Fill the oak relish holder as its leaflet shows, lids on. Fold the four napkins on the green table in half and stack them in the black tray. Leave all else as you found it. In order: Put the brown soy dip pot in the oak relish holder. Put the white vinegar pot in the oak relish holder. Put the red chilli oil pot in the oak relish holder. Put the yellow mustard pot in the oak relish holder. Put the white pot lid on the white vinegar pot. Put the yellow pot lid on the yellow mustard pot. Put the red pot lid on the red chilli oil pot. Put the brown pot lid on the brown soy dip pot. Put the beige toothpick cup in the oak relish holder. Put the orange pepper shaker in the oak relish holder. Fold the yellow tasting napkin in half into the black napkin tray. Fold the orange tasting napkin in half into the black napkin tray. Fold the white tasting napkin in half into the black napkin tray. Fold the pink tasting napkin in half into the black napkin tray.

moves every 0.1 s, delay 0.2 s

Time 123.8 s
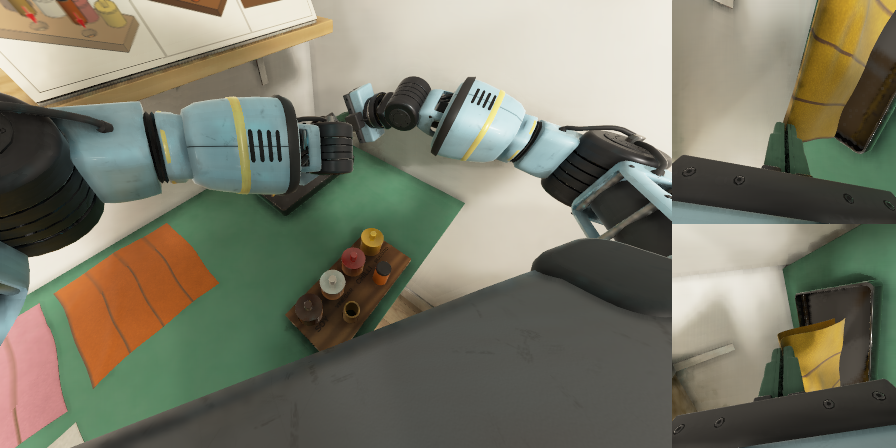C555 R500582390436550559539587469002e597557311 L464582352436549559536587467002e439530277 E481554

R486501519502499502500 L486500517501499502500
R483501523503499502500 L485500520502499502500
R481502525502499502500 L483501521502498502500
R480503525502499502500 L481503522502498503500
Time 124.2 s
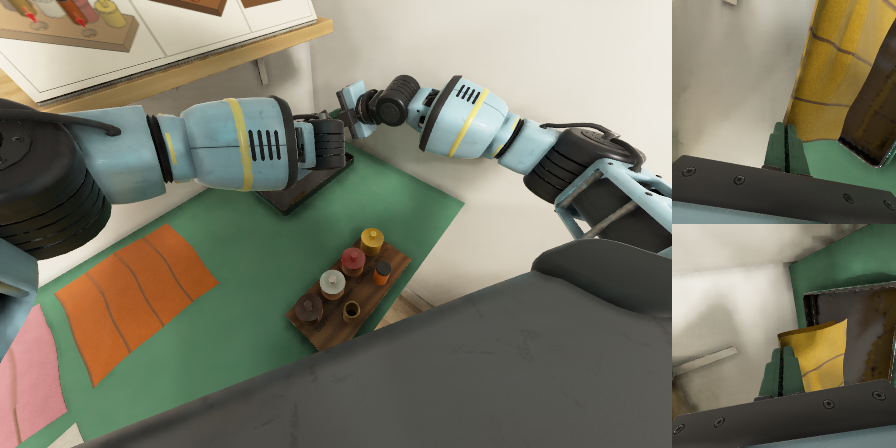C555 R495582396434547559537588471002e588558314 L459582358434547559535588468002e440532278 E481554

R481505523501499502500 L481505521
R482507521501499501500 L482507518501499501500
R484507518 L484507515501498500500
R487507514 L487506512
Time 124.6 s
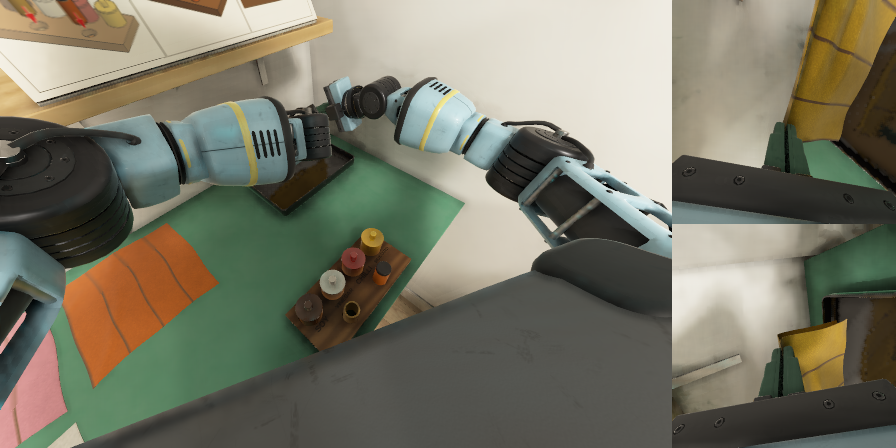C555 R485584407431544557535590474002e572560316 L450585368431544558533590471002e442538278 E481554

R491505510 L490504509
R494503507500500500500 L493503505
L496502502
L498500501
